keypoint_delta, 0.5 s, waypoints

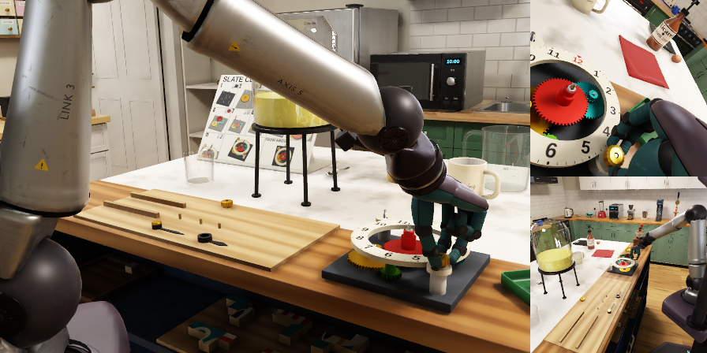R 231 289 658, 4 100 3, 83 -5 55, 15, tips 7 30 123, 24 60 125, 5 60 125, -10 43 56, -22 42 51. Base. Camera 359, -1 25 97, 100 3 0

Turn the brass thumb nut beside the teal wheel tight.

R501501500511498508487500490t515532486i497485494m500485493r499500500l500500500 B500500500
